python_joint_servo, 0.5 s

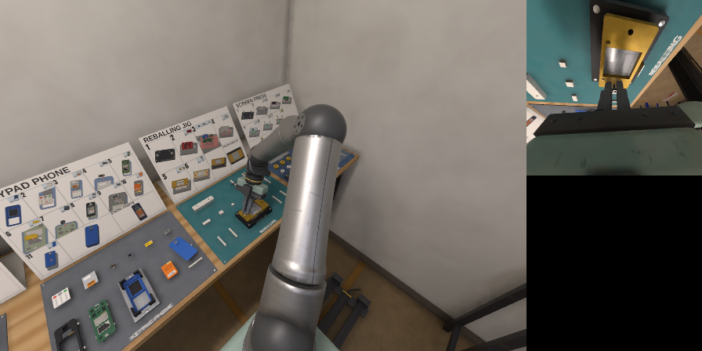R joints 63 44 33 103 -6 59 -135, 424 -229 51, -11 43 -90, -96 -26 -1, 7. Torso joints 511. Base. Camera -7 91 706, 54 -51 -67, -69 -72 0
arm.servo_j([1.101, 0.764, 0.580, 1.794, -0.102, 1.033, -2.360])
arm.gripper.move(0.007)
torso.move(0.511)
base.move(0.000, 0.000, 0.000)

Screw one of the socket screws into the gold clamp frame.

arm.servo_j([0.997, 0.583, 0.581, 2.042, -0.499, 0.674, -2.557])
arm.gripper.move(0.000)
